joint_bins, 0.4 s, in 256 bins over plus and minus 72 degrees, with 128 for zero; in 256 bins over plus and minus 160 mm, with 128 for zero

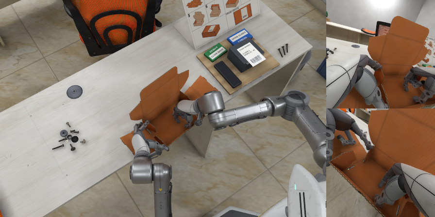R joints 53 35 -57 113 42 -76 60, 610 -4 16, -14 13 -98, 92 39 -7, 11, tips 15 30 133, 18 67 132, 7 47 78, -11 43 70. L joints 15 14 -10 128 26 -76 60, 607 129 65, 20 -74 -64, -97 -23 -4, 104, tips 7 28 125, 28 -110 136, 7 -113 135, -11 -43 71. Torso joints 575. Base. Camera 120 372 1302, 41 -24 -88, -52 -86 -1

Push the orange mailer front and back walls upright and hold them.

128 128 128 128 128 128 128 117 127 121 127 128 139 127 128 128 129 128 128 128 128 128 128 128 128 128 128 255 128 133 125 128 131 128 128 128 128 128 128 128 128 128 128 128
